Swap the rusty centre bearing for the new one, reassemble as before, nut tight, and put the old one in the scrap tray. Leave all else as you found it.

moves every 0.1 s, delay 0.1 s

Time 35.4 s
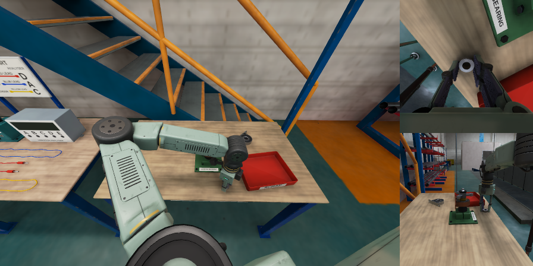C542 R528644325500600500551500586031e439566321

hold
hold
R500498500500500500507
R500492500
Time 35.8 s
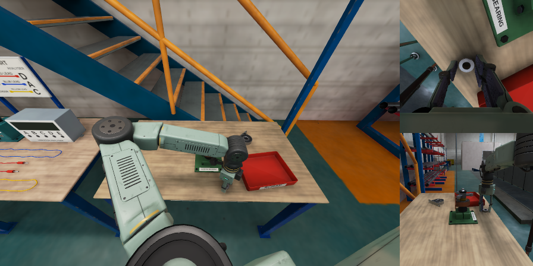C542 R528644325500600500551500586039e439566321

R499483500
R499468501
R498456504
R496450508
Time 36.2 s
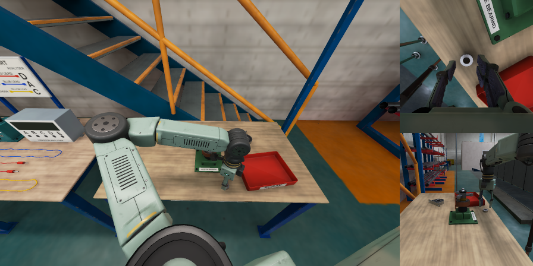C542 R527632326500600500551500586046e438560319

R494448513500500500504
R491450519e495483489
R489454524499501501507e496488492
R485458532e495489492
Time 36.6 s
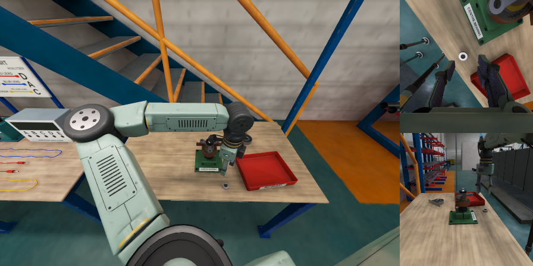C542 R524611333500600500551500586053e435552314

R482466537500500500504e497493494
R479476541
R479484542
R481493539
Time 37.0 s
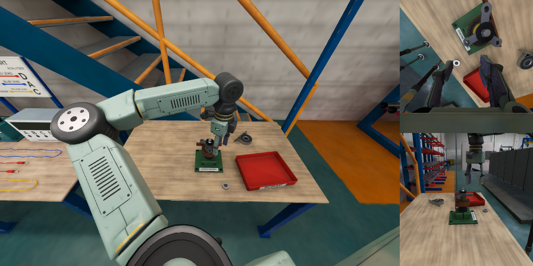C542 R516600349501600500551500586057e434550312

R483500535
R488508525
R491513517
R496517509
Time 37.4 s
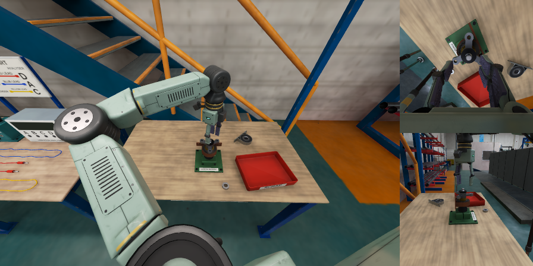C542 R510601360500600500551500586057e434552313

R499518503
R500515500
R500511500500500500472
R500506500
